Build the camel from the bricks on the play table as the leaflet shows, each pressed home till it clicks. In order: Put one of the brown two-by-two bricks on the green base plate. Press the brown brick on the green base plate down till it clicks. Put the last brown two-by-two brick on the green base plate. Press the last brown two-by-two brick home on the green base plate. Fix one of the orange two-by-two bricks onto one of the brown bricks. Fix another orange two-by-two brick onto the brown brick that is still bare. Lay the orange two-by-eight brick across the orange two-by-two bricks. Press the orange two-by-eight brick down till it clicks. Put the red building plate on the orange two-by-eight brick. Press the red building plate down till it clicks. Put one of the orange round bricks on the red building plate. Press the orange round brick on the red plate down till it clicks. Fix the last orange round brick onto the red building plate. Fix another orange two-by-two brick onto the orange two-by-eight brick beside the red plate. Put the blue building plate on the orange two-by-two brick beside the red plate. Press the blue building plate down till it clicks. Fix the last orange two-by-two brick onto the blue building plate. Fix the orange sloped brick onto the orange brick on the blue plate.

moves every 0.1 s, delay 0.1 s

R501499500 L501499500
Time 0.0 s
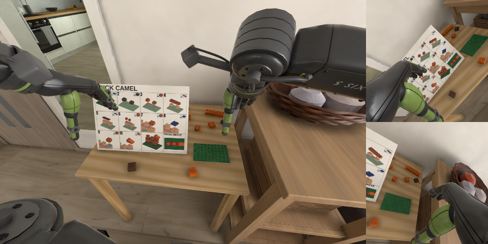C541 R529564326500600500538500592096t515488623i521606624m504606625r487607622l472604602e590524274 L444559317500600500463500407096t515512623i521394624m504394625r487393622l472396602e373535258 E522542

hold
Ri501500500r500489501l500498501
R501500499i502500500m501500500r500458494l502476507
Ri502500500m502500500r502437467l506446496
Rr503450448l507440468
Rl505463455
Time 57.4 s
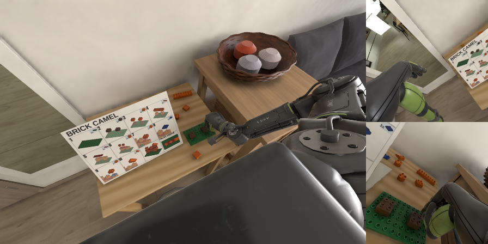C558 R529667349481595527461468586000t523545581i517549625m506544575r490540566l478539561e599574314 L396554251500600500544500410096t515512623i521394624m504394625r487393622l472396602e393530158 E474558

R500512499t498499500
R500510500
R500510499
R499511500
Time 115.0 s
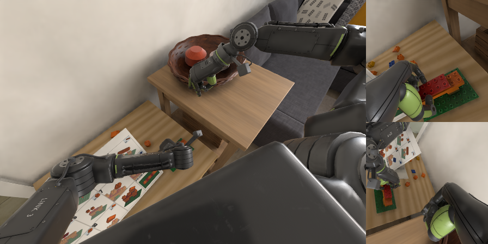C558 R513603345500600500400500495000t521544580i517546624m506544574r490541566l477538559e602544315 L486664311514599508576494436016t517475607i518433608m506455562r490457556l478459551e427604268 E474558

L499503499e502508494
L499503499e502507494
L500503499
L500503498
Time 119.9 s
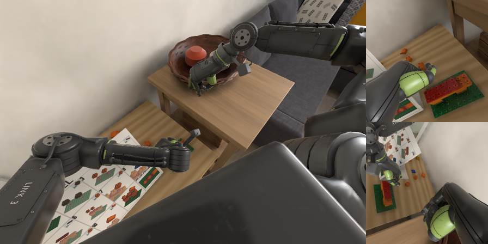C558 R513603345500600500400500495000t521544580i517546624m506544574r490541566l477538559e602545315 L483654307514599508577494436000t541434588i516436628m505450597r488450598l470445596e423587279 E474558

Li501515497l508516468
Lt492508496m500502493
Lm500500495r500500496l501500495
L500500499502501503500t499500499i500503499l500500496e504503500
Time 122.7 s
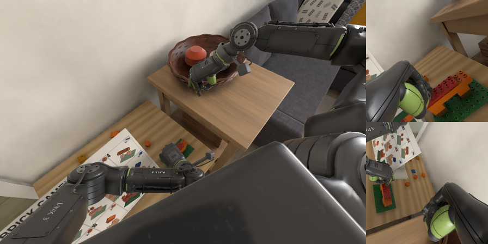C558 R513603345500600500400500495000t521544580i517546624m506544574r490541566l477538559e602544315 L486658309484595528560532427000t521456581i518454624m506456575r490460566l478462560e435609265 E474558

L516501510e519509493
L505507503i500501500e508508492
L500509500i500502500e503507492
L499510499i500501500e503507491
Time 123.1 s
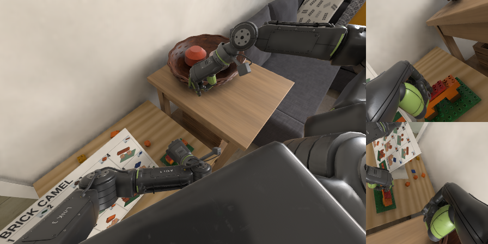C558 R512603345500600500400500495000t521544580i517546624m506544574r490541566l477538559e601544315 L490660311484595528560532427000t521456581i517453624m506456575r490460566l478462560e440612262 E474558

L499512499i500499500e504509488
L499514498e505510487
L499513498e503508491
Li500499501
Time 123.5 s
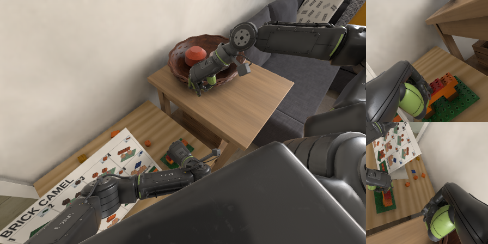C558 R513602345500600500400500495000t521544580i517546624m506544574r490541566l477538559e601545316 L491662313484594530561533428000t521456580i518454624m506456575r490460566l478462560e441616259 E474558

L498511499
Li499497501
L498510499
L499502499e502503495
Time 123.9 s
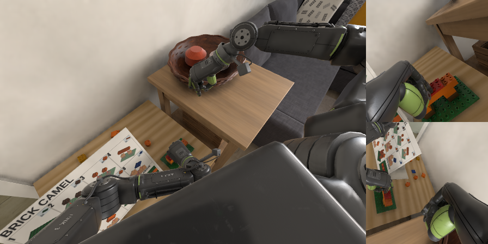C558 R513602345500600500400500495000t521544580i517546624m506544574r490541566l477538559e602545316 L491662312484594530560533428000t521456581i517453624m506456575r490460566l478462560e441616259 E474558

L499494499e502505492
L499489499i500498501e501504494
L498487498e500503496
L492490495i500501500e494505491
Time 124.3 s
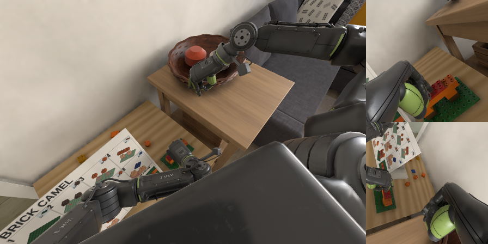C558 R513603345500600500400500495000t521544580i517546624m506544574r490541566l477538559e601544315 L490659311484595528560532427000t521456581i517451625m506456575r490460566l478462560e441617255 E474558

L484495492e489508485
L480497491e486509482
L482499491e488508482
L489503494e495506486
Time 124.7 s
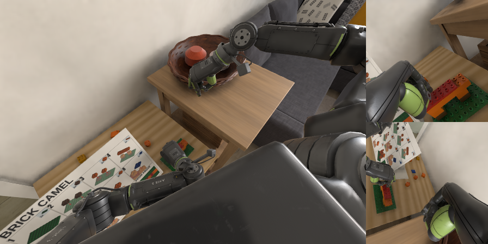C558 R513602345500600500400500495000t521544580i517546624m506544574r490541566l477538559e602544315 L483657308484595528560532427000t521456581i517452625m506456575r490460566l478462560e435621248 E474558

L496507498e502505490
L500510499
L501511499
L500513498
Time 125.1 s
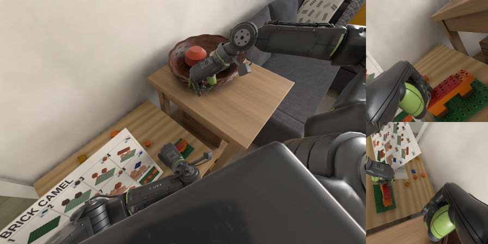C558 R513603345500600500400500495000t521544580i517546624m506544574r490541566l477538559e602544315 L482662308484594529560532427000t521456581i517452625m506456575r490460566l478462560e435623244 E474558

L499515498
L499515498i500501500
hold
Li500501500
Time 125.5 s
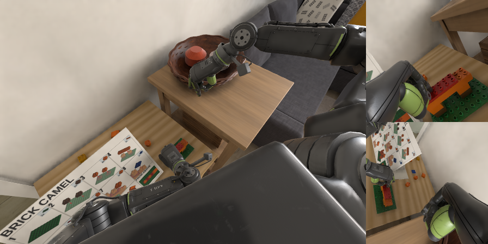C557 R513602345500600500400500495000t521544580i517546624m506544574r490541566l477538559e602545316 L483663309484594531561534428000t521456581i517451625m506456575r490460566l478462560e436623245 E474558

hold
L498511499
L499503499
L499494499i500502499
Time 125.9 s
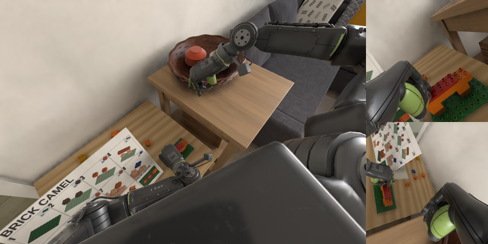C558 R513603345500600500400500495000t521544580i517546624m506544574r490541566l477538559e602545316 L483662309484594530560533428000t521456581i517451625m506456575r490460566l478462560e436623244 E474558

L499488499
L501486499i501503499
L509489500i500501500e514503497
L517494500e524505493
